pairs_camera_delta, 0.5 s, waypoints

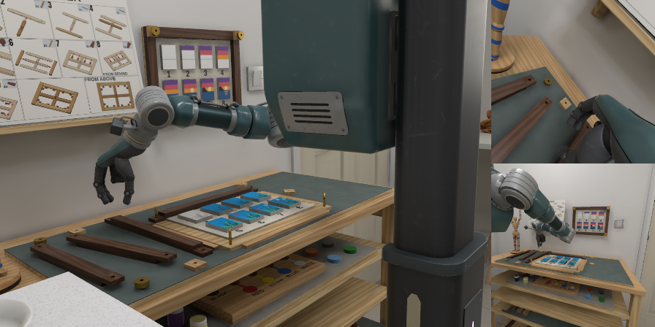R -282 75 999, 4 98 20, -92 -4 38, 34, tips 15 23 124, 23 71 125, 7 72 125, -10 40 66, -21 39 59. Base. Camera 357, -4 -98 -19

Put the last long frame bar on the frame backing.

position x=+40 y=-1 z=+0 rotation rx=-1.4 ry=-38.6 rz=-7.5 grip=+2 thumb thumb_x=+0 thumb_y=-1 thumb_z=+0 index index_x=+0 index_y=+1 index_z=+0 middle middle_x=+0 middle_y=+1 middle_z=+0 little little_x=+1 little_y=+0 little_z=+0 | base forward=+0 left=+0 turn_left=+0.0
